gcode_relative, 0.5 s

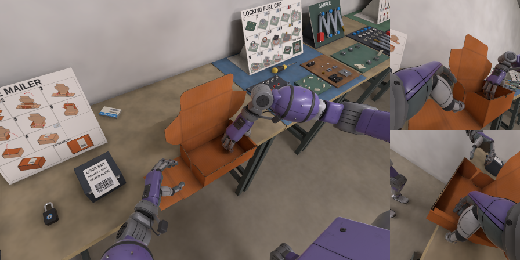R 473 -101 845, -2 -22 -97, 9 97 -22, 56, tips 15 11 124, 21 82 125, 4 82 126, -13 83 122. L 471 184 901, 10 -87 -49, -87 16 -46, 54, tips 15 -13 124, 21 -82 126, 4 -82 125, -12 -82 122. Base. Camera 183 341 1520, 51 -39 -77, -57 -82 3

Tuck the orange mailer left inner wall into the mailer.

T1 G91 G1 X0.0 Y0.0 Z0.0 A0.0 B0.0 C0.0 S62.5
T2 G91 G1 X-20.2 Y20.8 Z-0.1 A16.7 B-26.8 C-8.8 S45.2
T2 M100 (thumb) 0.0 -4.5 0.1
T2 M100 (index) 0.1 3.6 -0.1
T2 M100 (middle) 0.0 3.9 0.1
T2 M100 (ring) 0.0 2.5 0.1
